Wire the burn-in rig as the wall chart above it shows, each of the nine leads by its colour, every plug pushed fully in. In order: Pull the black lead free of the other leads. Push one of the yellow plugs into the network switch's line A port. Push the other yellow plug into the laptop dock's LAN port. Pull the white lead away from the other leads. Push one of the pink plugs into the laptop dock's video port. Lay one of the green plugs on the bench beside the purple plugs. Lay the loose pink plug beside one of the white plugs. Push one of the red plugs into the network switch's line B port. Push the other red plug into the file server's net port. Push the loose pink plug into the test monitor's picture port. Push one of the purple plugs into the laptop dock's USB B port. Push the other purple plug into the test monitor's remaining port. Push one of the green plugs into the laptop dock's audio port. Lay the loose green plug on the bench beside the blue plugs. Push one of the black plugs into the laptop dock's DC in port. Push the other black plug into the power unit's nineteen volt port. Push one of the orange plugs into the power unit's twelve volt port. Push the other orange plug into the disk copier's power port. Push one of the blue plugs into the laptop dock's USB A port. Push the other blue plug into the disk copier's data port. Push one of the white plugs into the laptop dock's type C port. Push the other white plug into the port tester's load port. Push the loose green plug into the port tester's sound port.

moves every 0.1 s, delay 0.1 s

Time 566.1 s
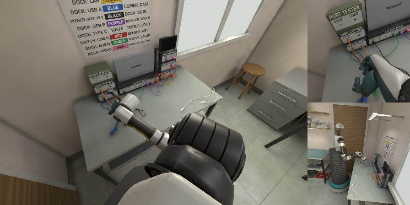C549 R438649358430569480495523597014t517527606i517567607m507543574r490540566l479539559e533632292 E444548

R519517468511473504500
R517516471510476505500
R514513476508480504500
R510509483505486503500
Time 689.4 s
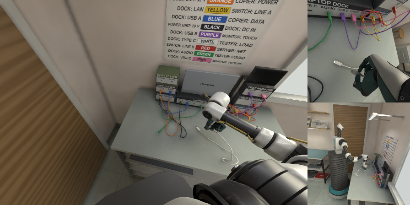C547 R580656337468590471588540525002t519534607i518557609m506545563r490543556l478541551e609596271 E479547

R495494523516518491500
R495494524517518491500
R496494524517518490500
R496494524516518490500
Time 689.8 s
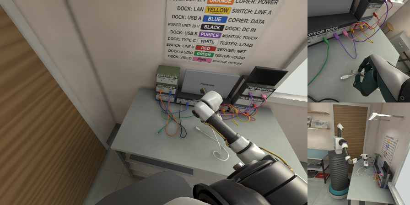C547 R579654349476597502597524507002t519534607i518557609m506545563r490543556l478541551e594614271 E479547

R496494524515518490500
R497495524515519489500
R498495523514519489500
R498495521513518489500
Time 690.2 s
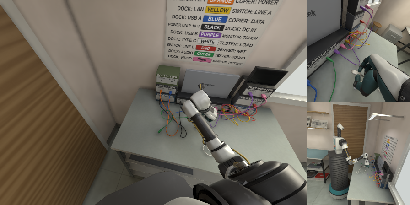C547 R579652360494596528598510484002t519534607i518557609m506545563r490543556l478541551e574626275 E479547

R497495518512515490500
R497495514510511492500
R497495510507508494500
R498496506505505496500
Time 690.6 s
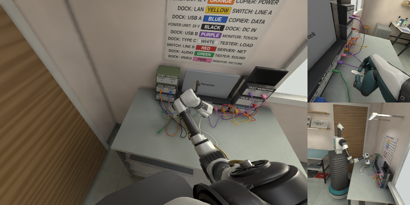C547 R579650368515589542593502464002t519534607i518557609m506545563r490543556l478541551e560628281 E479547

R498497503503502498500
hold
hold
hold
